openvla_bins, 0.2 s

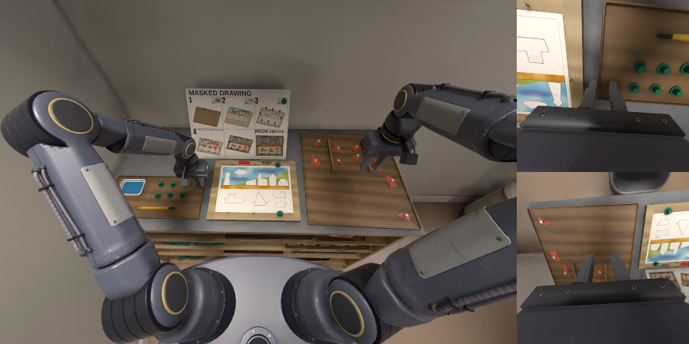R 328 -18 612, 0 56 83, -100 0 0, 30. L -236 43 821, 0 56 83, -100 -2 1, 22. Base. Head 0 56. Camera 769, 0 -56 -83

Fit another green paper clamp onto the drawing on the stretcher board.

128 128 128 128 128 128 70 96 120 136 128 128 128 50 128 128 128 128 128
